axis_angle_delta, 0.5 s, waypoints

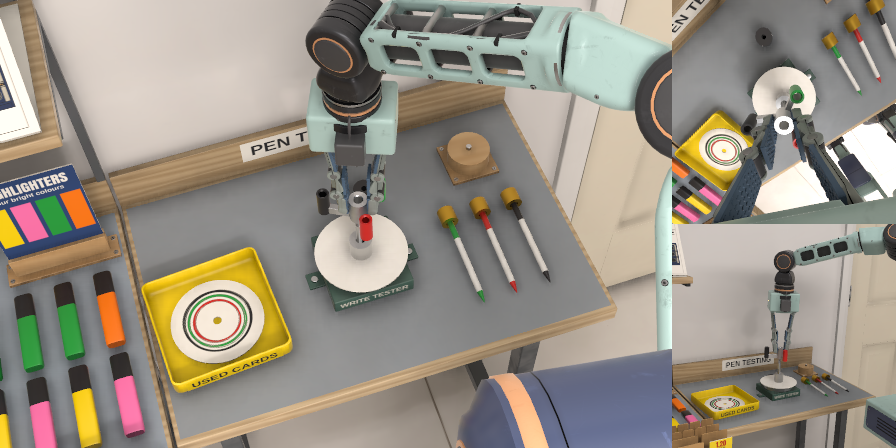R 543 169 165, 0 0 -100, -32 -95 0, 21. Base. Camera -150 302 1159, 55 -8 -83, -23 -97 -6

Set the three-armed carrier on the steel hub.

position: 0.0 0.0 -3.9; rotation: -0.77 0.62 0.14 0.1; gripper: 1.4
base: 0.0 0.0 0.0
